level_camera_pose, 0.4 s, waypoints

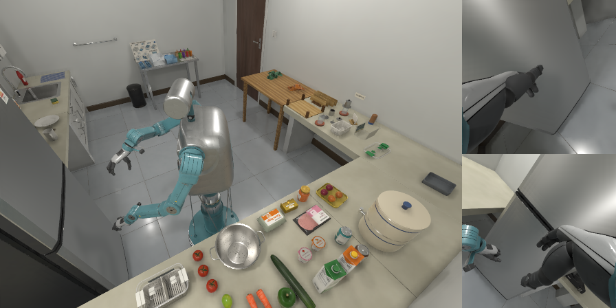R -648 879 818, -16 98 -13, -75 -21 -62, 73, tips 15 3 124, 21 90 126, 4 92 125. L -685 1244 658, -5 100 8, 98 4 19, 0, tips 65 -96 80, 23 -80 105, 5 -84 111. Base. Camera 1950, -1 68 73, 100 1 0
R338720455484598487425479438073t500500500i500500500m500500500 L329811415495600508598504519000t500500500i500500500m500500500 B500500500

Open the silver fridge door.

R338720455484598487425479438038t500519500i500482500m500480500 L329800405481595524592509539000i500499501
